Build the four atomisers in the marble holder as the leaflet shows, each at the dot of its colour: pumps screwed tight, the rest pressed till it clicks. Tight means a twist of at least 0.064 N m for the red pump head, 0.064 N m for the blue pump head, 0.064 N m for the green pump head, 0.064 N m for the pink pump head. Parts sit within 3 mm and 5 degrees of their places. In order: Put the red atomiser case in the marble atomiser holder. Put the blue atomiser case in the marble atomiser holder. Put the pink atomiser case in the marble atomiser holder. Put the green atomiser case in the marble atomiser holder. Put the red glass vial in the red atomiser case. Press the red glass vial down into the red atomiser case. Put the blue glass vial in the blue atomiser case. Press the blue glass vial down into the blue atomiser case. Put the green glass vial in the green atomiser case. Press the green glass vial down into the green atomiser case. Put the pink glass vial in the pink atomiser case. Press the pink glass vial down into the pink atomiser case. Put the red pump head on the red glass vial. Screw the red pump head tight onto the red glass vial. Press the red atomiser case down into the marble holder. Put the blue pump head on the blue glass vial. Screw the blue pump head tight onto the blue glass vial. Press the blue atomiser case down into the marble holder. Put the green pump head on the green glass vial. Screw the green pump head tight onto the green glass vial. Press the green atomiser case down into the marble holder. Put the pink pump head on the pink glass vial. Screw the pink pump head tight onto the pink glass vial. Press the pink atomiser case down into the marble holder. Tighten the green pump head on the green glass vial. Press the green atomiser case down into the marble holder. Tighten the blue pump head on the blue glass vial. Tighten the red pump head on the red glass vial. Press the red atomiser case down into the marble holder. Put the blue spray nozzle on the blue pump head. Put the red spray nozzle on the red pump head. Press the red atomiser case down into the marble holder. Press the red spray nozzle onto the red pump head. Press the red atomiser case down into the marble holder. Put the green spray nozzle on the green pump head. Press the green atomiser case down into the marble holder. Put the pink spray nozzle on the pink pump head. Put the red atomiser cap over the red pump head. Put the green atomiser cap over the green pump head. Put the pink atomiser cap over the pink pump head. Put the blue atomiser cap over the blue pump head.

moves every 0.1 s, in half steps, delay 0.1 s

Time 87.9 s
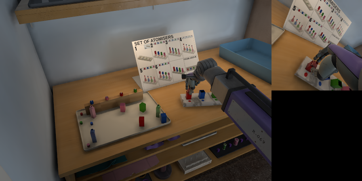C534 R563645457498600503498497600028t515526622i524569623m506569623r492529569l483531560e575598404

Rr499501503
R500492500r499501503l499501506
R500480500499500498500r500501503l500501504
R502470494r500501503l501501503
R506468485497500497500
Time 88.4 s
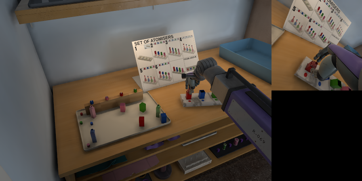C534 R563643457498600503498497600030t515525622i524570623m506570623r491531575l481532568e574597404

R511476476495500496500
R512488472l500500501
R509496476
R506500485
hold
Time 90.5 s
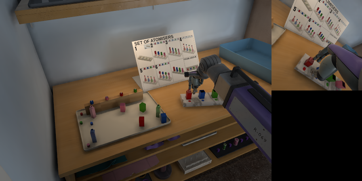C534 R565640452500600501498499600030t515525622i523570623m506570623r491531578l481532570e576594400

hold
R501494498498500499500i500501499
R501490498
R501490498
hold
hold
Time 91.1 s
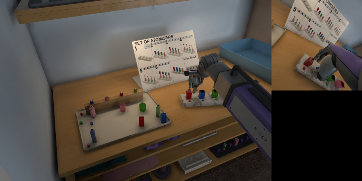C534 R565638452500600500498500600030t515525622i523571622m506570623r491531578l481532570e576592400

Ri500499501
hold
R495490496
R484476491500498500500
R459466482
R430466467500498500500
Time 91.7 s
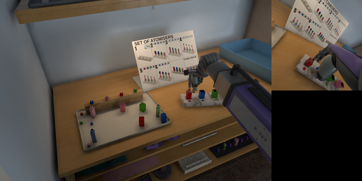C534 R564637452500600500498500600030t515525622i523570623m506570623r491531578l481532570e575591400

R405474455500496500500
R394484450
R392490449499496502500
R390494449
R392498448499496502500
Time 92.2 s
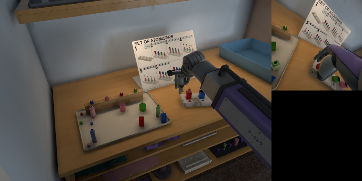C534 R543631441501600501496500600030t515525622i523570623m506570623r491531578l481532570e558587391

R390500449
R392500449500496500500
R392498449498496499500
R392498448498496501500
R394498450499496502500
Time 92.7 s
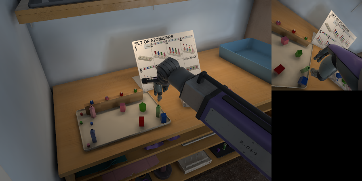C534 R519631430501600501493499600030t515525622i523570623m506570623r491531578l481532570e536586382

R392500449499496502500
R392498449499496502500
R392498449499496502500
R394498450499496502500
R394500450
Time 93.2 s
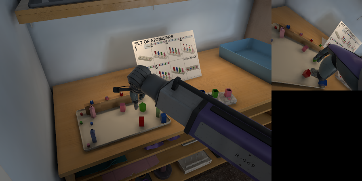C534 R490631416501600500490500600030t515525622i523570623m506570623r491531578l481532570e515586372

R394500448499496502500
R394504448
R392508449499496502500
R393516452
R399522454498496499500
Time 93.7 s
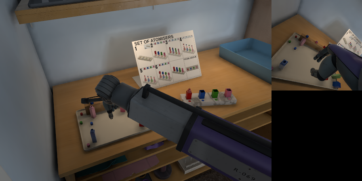C534 R466632405500600501488499599030t515525622i523570623m506570623r491531578l481532570e492586363

R418528459
R446532472499496502500
R471526485
R491514495
hold
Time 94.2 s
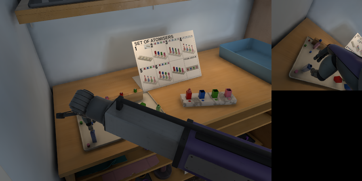C534 R446639395501600500486500599030t515525622i523570623m506570623r491531578l481532570e476592357

hold
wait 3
R504496501
hold
hold
hold
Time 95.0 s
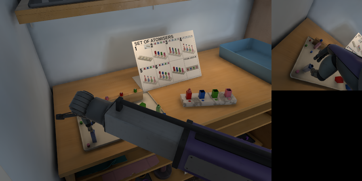C534 R445640395500600500485500599030t515525622i523570623m506570623r491531578l481532570e476592357

R502510499
R502522499
R502530499
R502528501
R502522501
R502516501
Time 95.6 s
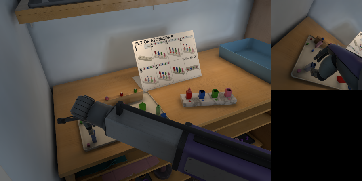C534 R445645395500600500485500599030t515525622i523570623m506570623r491531578l481532570e476597357

R502508499
hold
hold
hold
Rt500503501i500493500m500496500
Rt500504500i500492499m500495500
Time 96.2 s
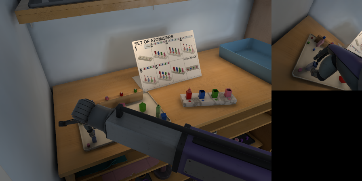C534 R445647395500600500485500599030t515525622i523570623m506570623r491531578l481532570e476599357

Rt500504500i500492499m500494500
Rt500505500i500495499m500494500
Rt500504500m500494500
Rt500504500m500494500
Rt500501500i500503501m500499500
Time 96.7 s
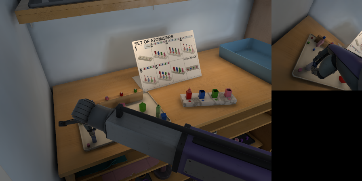C534 R445647395500600500485500599016t515530622i524561622m506562623r491531578l481532570e476599357

Rt501507498i499500500m500497498r500500499l501500500
Rt501514495i499496499m500494497r500499496l501499497
Rt502517493i499493498m499491496l502499496
Rt501516494r500499496
Ri499492498m499490496r500499496l502500496
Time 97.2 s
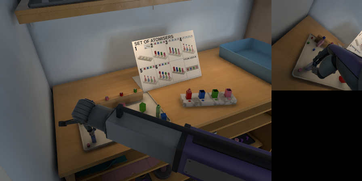C534 R445647395500600500485500599013t516533621i523561622m506561623r492531575l482531567e476599357

Rr500499496l502500496
Rr500499496
Rr500499496l501499496
R504494501
R504476501r500499496l500500497
R506452502t500515495r500499496l500500498
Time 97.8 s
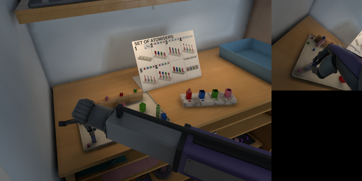C534 R445647395500600500485500599013t516533621i523561622m506561623r492529570l484530561e476599357

R524426509
R548414520500502500500r500500496l500501498
R576418533
R592434542500504500500
R603448547
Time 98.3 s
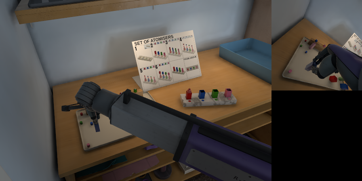C534 R453631398500600500486500599013t515533622i523561622m506561623r492528565l483531557e483586360

R607458548500504500500
R611464549
R611472549501504498500
R614476550
R614482550501504498500
